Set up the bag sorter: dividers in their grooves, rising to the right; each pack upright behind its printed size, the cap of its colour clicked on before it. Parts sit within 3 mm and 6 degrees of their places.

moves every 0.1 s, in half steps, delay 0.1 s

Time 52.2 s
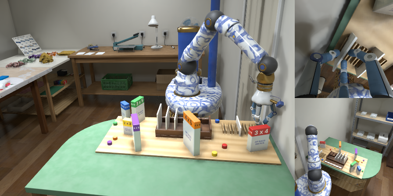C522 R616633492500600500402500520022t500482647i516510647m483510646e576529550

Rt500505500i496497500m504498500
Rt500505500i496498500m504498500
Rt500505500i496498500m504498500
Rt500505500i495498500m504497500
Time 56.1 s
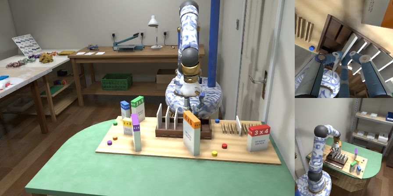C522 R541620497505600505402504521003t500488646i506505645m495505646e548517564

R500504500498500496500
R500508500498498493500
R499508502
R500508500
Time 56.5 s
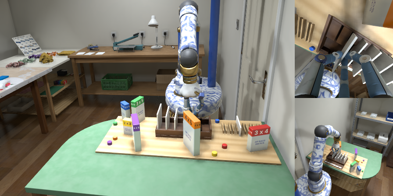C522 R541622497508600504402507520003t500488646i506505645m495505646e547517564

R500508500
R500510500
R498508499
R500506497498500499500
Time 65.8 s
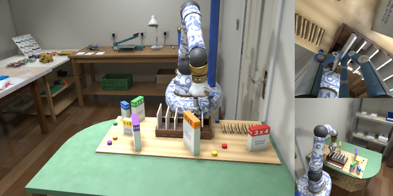C522 R550622495508600504402507520002t500487646i506504646m494504645e548518562

hold
Ri490490493
hold
R500504500503500502500
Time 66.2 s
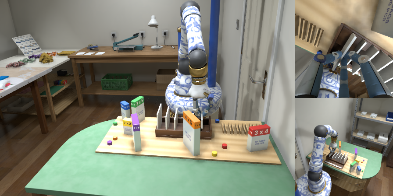C522 R550622495508600504402507520002t500487646i506504646m494504645e548518562

R500508500505502506500
R500510500
R500508500502500501500
R500510500
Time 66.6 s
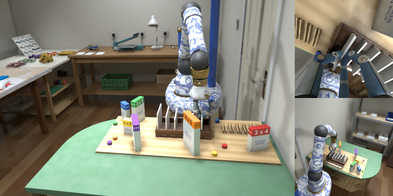C522 R550624495505600506402504521002t500487646i506503646m494504645e549519561

R500512500
R501508498
R500504497
R500506500494500501500
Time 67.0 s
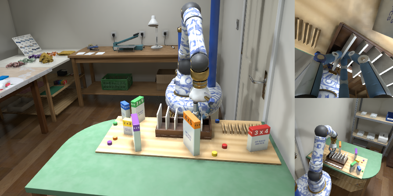C522 R550626495506600507402504520002t500487646i506503646m494504645e549519559

R500508503490500503500
R499506504492500501500
Ri491490493m509491493
hold
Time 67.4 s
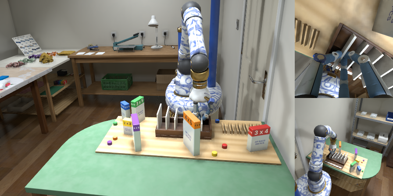C522 R550627495505600502402504520002t500487646i506503646m494504645e549518561

hold
R500502503496500502500
R501504506492502501500
R501510506
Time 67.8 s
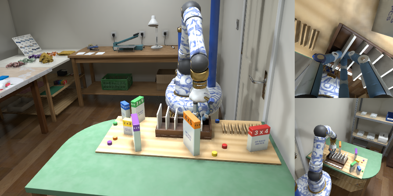C522 R550628496504600499402504520002t500487646i506503646m494503645e550518562

R500516503494500501500
R500520500
R500518500
R500512500
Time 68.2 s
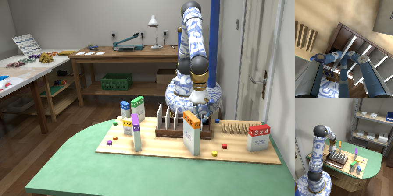C522 R550631496504600497402504520002t500487646i506503646m494503645e550518562

Rm508491494
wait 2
Rt500509496i494493495m506493496
Rt500503499i498497499m502498499
Rt500499500i501500500m499500500
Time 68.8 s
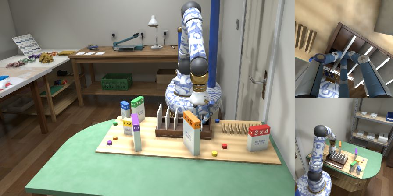C522 R550632496504600497402504520004t500485647i507504647m493504646e550518561

Rt500499500i501501500m499501500
Rt500499499i502501499m498501499
Rt500498499m498501499
Rt500494500i507503500m493503500
Ri508504500m492504501
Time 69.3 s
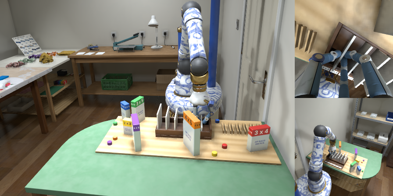C522 R550632496504600497402504520011t500482646i510505646m490506645e550518561

Rt500498501i507504501
Rt500502500
Rt500502500m498501501
R497498500
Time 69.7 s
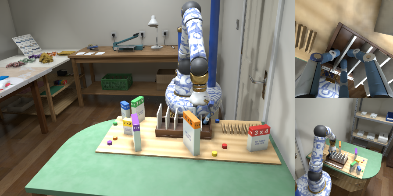C522 R550632496504600497402504520021t500481647i516509646m484509646e550518561

hold
hold
hold
R500480500
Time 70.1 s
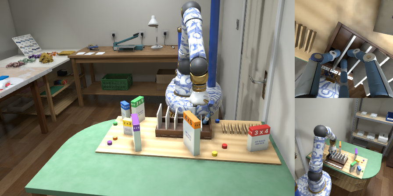C522 R550632496504600497402504520022t500481647i516509647m484509647e549518561

R497460500500502500500t500498500i502502500m498501500
R482446501500512500500t500492500i507504500m493504500
R459440502503526500500t500487500i511507500m488507500
R430446504503544500500t500487500i512507500m488507500
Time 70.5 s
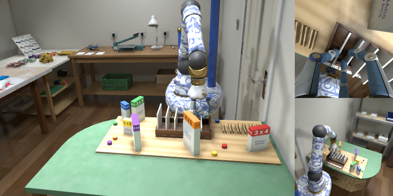C522 R546622496504600497404504529036t500473647i522513647m478513647e549516567

R409456506503558500500
R399464506503564500500t500496500
R395470505504566501500
R391478507504568501500
